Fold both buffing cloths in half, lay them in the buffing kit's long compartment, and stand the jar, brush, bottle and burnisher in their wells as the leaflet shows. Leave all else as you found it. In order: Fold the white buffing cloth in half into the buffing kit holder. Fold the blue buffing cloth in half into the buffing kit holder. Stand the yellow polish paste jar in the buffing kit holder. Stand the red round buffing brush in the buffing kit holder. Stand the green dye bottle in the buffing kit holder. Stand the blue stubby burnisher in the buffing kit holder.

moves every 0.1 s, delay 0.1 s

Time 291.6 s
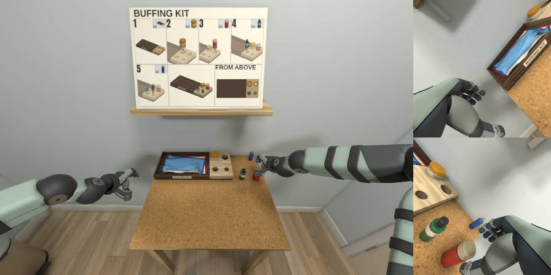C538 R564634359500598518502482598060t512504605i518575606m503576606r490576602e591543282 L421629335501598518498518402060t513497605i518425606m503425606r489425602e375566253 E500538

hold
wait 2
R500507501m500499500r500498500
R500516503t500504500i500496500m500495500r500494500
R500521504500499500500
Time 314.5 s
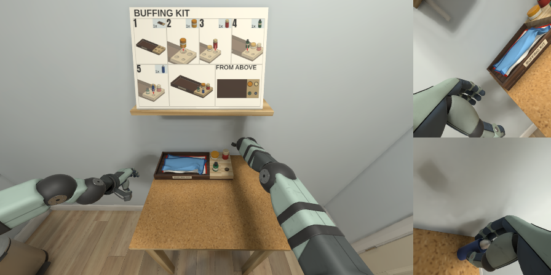C538 R566648397509599511565486575020t513520605i517553605m503552606r489549602e547583306 L421629335501598518498518402060t513497605i518425606m503425606r489425602e375566253 E500538

Ri500496500r500495500
Rt500503500i500501500m500499500r500499500
Rt500508499i500499499m500498500
Rt501510498i500498499m500497499
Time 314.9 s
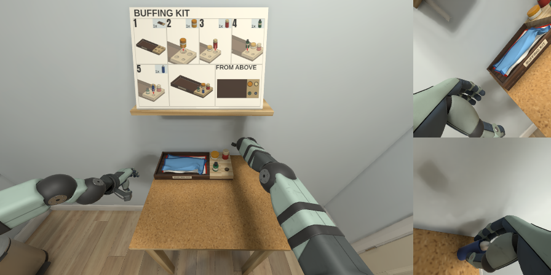C538 R566648397509599511565486575020t513520605i518552605m503552605r489546602e547583306 L421629335501598518498518402060t513497605i518425606m503425606r489425602e375566253 E500538

Rt501510498i500495499
Rt501510497i500494498m501496498
Rt500510497i500493497
Rt500512497i499492497m501494498
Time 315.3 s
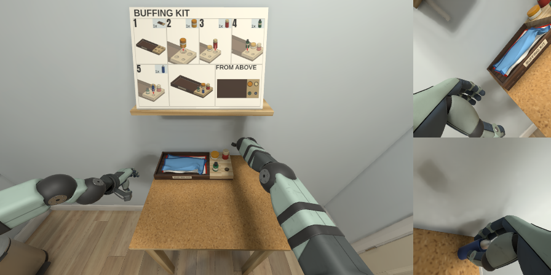C538 R566648397509599511565486575017t513523604i518552605m503552605r489547602e547583306 L421629335501598518498518402060t513497605i518425606m503425606r489425602e375566253 E500538

Rr500499500
Rt501513497i499493498
hold
R500498497t501514496i500492498
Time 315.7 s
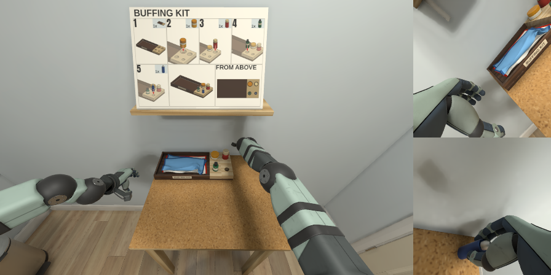C538 R566648397509599511565486575017t513523604i517551605m504552605r489546602e547583306 L421629335501598518498518402060t513497605i518425606m503425606r489425602e375566253 E500538

R496491494500499500500
R491483491500496500500t501514496m500494498
R482474486500492500500t501515496
R474471480500489500500i499491497e517454493
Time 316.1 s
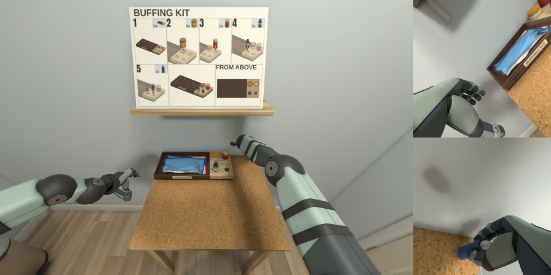C539 R561642394508599511560486579016t513523604i518551605m503552605r489546602e551570305 L421629335501598518498518402060t513497605i518425606m503425606r489425602e375566252 E500538

R469475477500485500500t501516496e516458491
R466484475500483500500t501516495m500493497
R465492475500482500500
R465497476500481501500
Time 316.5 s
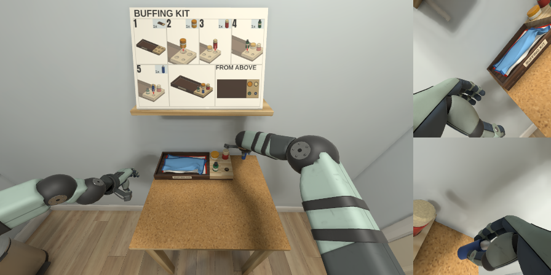C538 R547634384506599514540485590016t513523604i517551605m503552605r489546602e557554301 L421630335501598518498518402060t513497605i518425606m503425606r489425602e375566253 E500538

R467499476499481501500
R467499476499482500500
R469500477500483500500
R471502479500485501500
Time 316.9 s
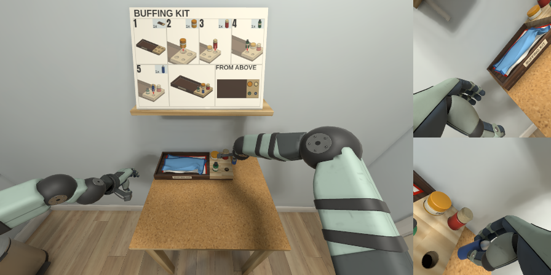C538 R532634375503599514514486598016t513523604i517551605m503552605r489546602e558547298 L421630335501598518498518402060t513497605i518425606m503425606r489425602e375566253 E500538

R479505485499489501500
R487507490500492500500
R494506494
hold
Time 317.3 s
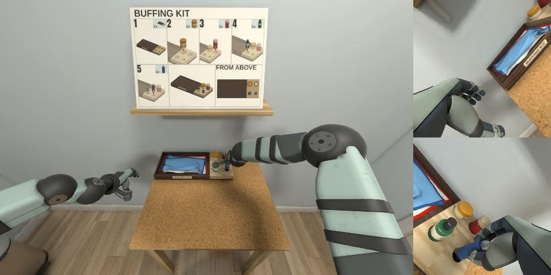C538 R525637370501599514502486599016t513523604i517551605m503552605r489546602e558547298 L421630335501598518498518402060t513497605i518425606m503425606r489425602e375566253 E500538

hold
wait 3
R501499500
hold
R501499500
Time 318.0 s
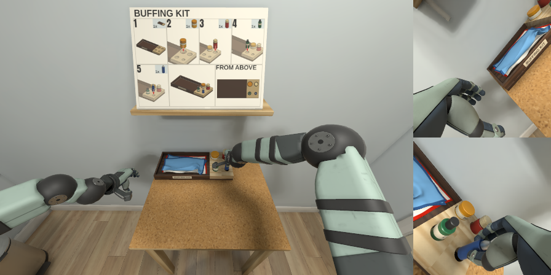C538 R525637370501599514502486599016t513523604i517551605m503552605r489546602e558547298 L421630335501598518498518402060t513497605i518425606m503425606r489425602e375566253 E500538

hold
hold
hold
R501501499
R501502499
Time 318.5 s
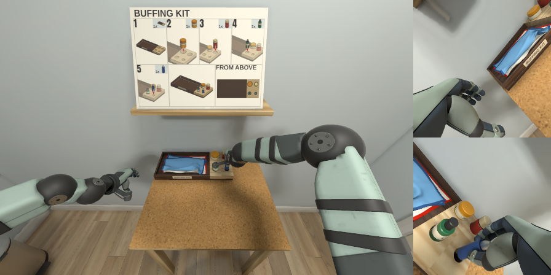C538 R525637371501599514502486599016t513523604i517551605m503552605r489546602e558547298 L421630335501598518498518402060t513497605i518425606m503425606r489425602e375566253 E500538

R501503499
R500503498
R500503498
R501503499
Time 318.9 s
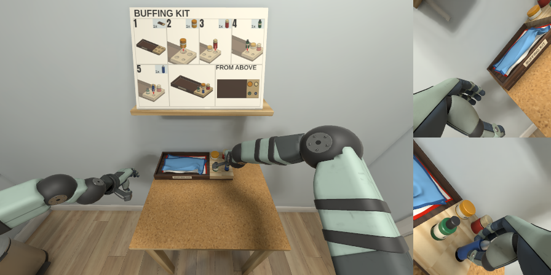C538 R525638371501599514502486599016t513523604i517551605m503552605r489546602e558548298 L421630335501598518498518402060t513497605i518425606m503425606r489425602e375566253 E500538

R501503499
R501503499
R501504499
R501505499
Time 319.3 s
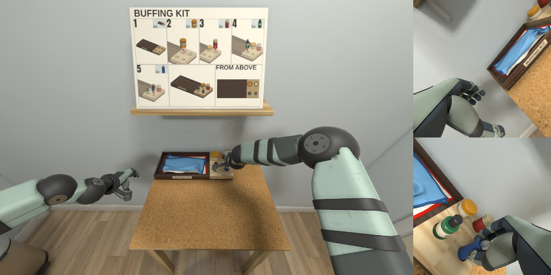C538 R525640371501599514502486599016t513523604i517551605m503552605r489546602e558549299 L421630335501598518498518402060t513497605i518425606m503425606r489425602e375566253 E500538

R501505499
R501505499
R501505498t500516495
R501505498
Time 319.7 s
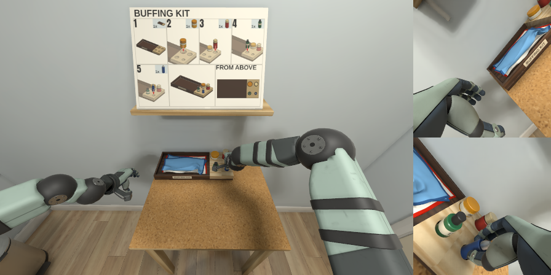C538 R525643371501599514502486599016t513523604i517551605m503552605r489546602e557551300 L421630335501598518498518402060t513497605i518425606m503425606r489425602e375566253 E500538

R500504499
R500505499
R501505499
R501503499
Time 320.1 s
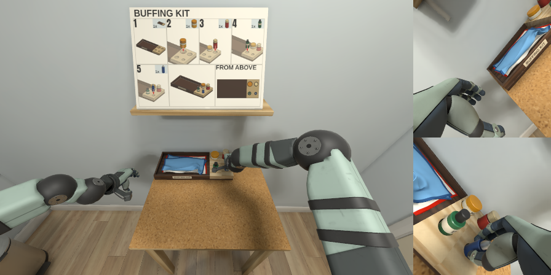C538 R525645371501599514502486599016t513523604i517551605m503552605r489546602e557552300 L421630335501598518498518402060t513497605i518425606m503425606r489425602e375566253 E500538

hold
hold
Rt500509498i500494498m501495498
Rt500502500i500499500m500499500
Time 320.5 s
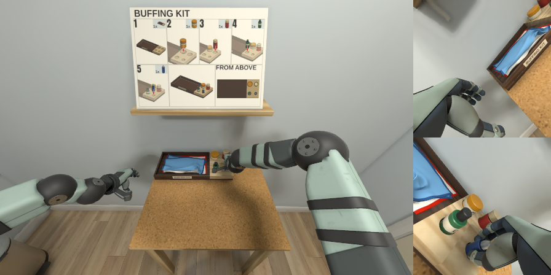C538 R525645371501599514502486599016t512523604i517551605m503552605r489546602e557552301 L421630335501598518498518402060t513497605i518425606m503425606r489425602e375566253 E500538

Rt500499500i500501500m500501500r500501500
R501501498
Rt500499500i500501500m500501500r500502500
Ri500501500m500501500r500502500
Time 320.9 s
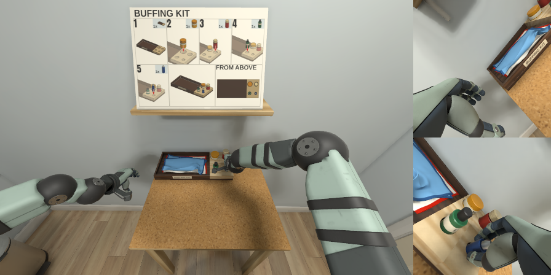C538 R525646370501599514502486599020t512521604i518553605m503554606r489547602e557553301 L421630335501598518498518402060t513497605i518425606m503425606r489425602e375566253 E500538

Rt500496500i500504500m500504500r500505500
Rt500493500i500509500m500510499r500510500
Rt500491500i500511500m500511500r500515500
Ri500509500
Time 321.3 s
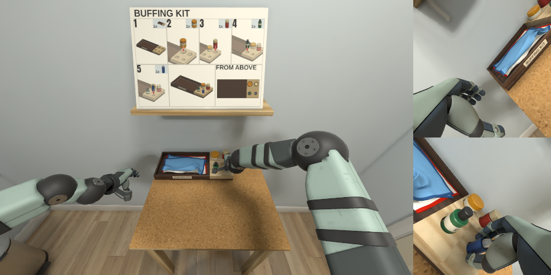C538 R525646370501599514502486599034t512515605i518561606m503562605r489557602e557553301 L421630335501598518498518402060t513497605i518425606m503425606r489425602e375566253 E500538

Rt500497500r500510500
Rm501501500
hold
hold
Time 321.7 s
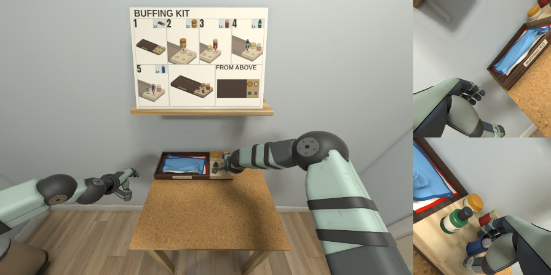C538 R525646370501599514502486599041t512512604i518566605m504566606r489566602e557553301 L421630335501598518498518402060t513497605i518425606m503425606r489425602e375566253 E500538

R501495499
R501486498
R501475495
R503464492e511478488
R509460485e517473483
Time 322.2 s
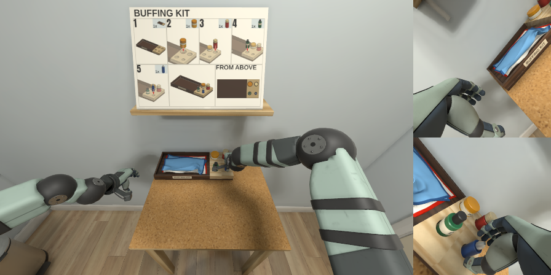C538 R525638369501599514502486599041t512512605i518566605m504566606r489566602e559546297 L421630335501598518498518402060t513497605i518425606m503425606r489425602e375566253 E500538

R520468474
R529479465
R534489460
R535493459
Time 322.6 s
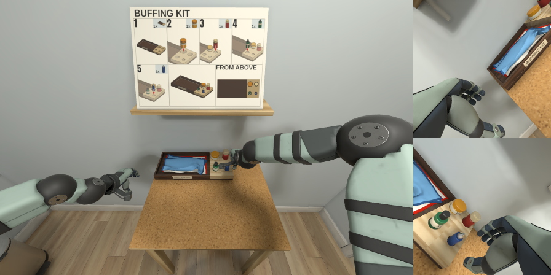C538 R533627360501599514502486599041t512512605i518566605m504566606r489566602e568537290 L421629335501598518498518402060t513497605i518425606m503425606r489425602e376566253 E500538

R535495458499499500500
R534495459
R532496461
R527497467
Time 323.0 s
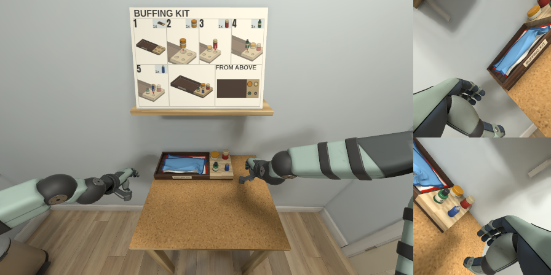C538 R547625342500599514502486599041t512512605i518566605m504566606r489566602e583531278 L421630335501598518498518402060t513497605i518425606m503425606r489425602e375566253 E500538

R520498476
R513498485
R506499493
hold
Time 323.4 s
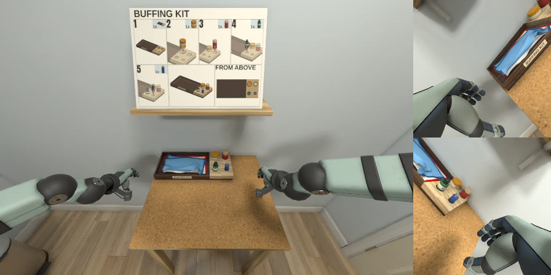C538 R556624332500599514502486599041t512512605i518566605m504566606r489566602e594531268 L421629335501598518498518402060t513497605i518425606m503425606r489425602e375566253 E500538

hold
hold
hold
hold
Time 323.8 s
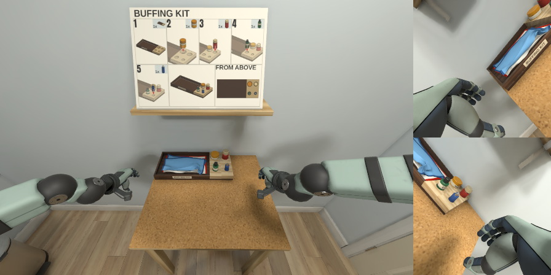C538 R556624331500599514502486599041t512512605i518566605m504566606r489566602e594531268 L421630335501598518498518402060t513497605i518425606m503425606r489425602e375566253 E500538

hold
hold
hold
hold
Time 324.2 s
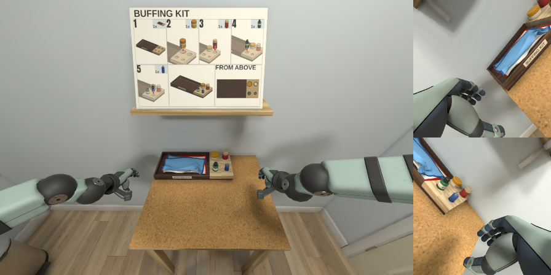C538 R556624331500599514502486599041t512512605i518566605m504566606r489566602e594531268 L421629335501598518498518402060t513497605i518425606m503425606r489425602e375566253 E500538

hold
hold
hold
hold
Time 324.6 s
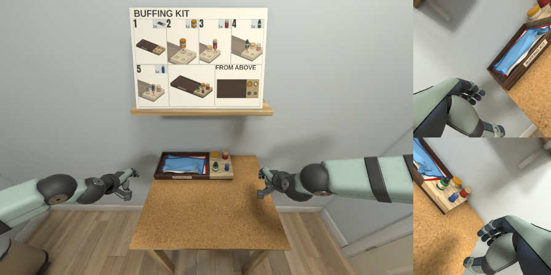C538 R556624332500599514502486599041t512512605i518566605m504566606r489566602e594531268 L421629335501598518498518402060t513497605i518425606m503425606r489425602e375566253 E500538

done
